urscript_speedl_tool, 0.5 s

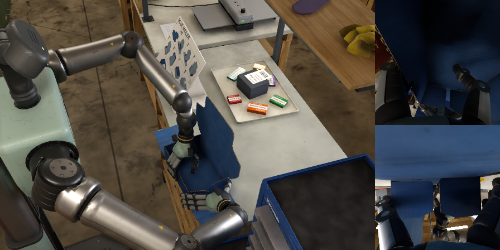R 64 1192 816, -38 47 80, -90 2 -43, 126, tips 0 -99 130, 23 102 129, 0 102 129, -23 99 131. L -23 1196 901, -6 94 -34, 89 20 40, 65, tips 0 42 145, 23 -41 146, 0 -41 147, -23 -41 147. Base. Camera 1225, 0 72 70, 100 1 0

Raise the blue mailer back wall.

speedl(in_tool([0.005, 0.000, 0.000, 0.00, 0.00, 0.00]), a=5) # right
rq_move(0) # right
set_thumb([0.000, 0.000, 0.000]) # right
set_index([0.000, 0.000, 0.000]) # right
set_middle([0.000, 0.000, 0.000]) # right
set_ring([0.000, 0.000, 0.000]) # right
speedl(in_tool([-0.005, -0.006, -0.013, 0.00, 0.00, 0.00]), a=5) # left
rq_move(115) # left
set_thumb([0.000, -0.016, -0.002]) # left
set_index([0.000, 0.003, 0.001]) # left
set_middle([0.000, 0.004, 0.000]) # left
set_ring([0.000, -0.005, -0.001]) # left
set_base([0.000, 0.000, 0.000])
